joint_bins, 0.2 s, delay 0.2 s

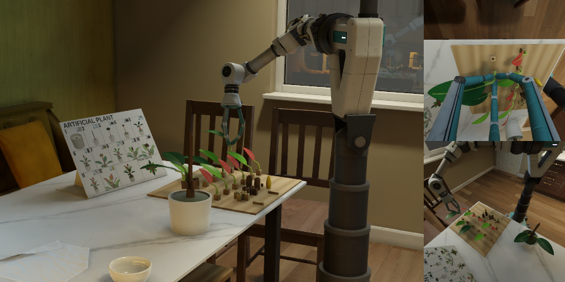R joints 71 98 -112 65 -52 63 16, 266 -697 139, 6 26 -96, -43 88 21, 3, tips 0 -7 199, 8 4 199, -7 4 199. Torso joints 467. Base. Camera 656 1736 698, -13 -97 -22, -99 13 1

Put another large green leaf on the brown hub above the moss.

130 131 148 152 106 139 130 0 128 128 128 128 128 128 128 128 128 128 128 128 128
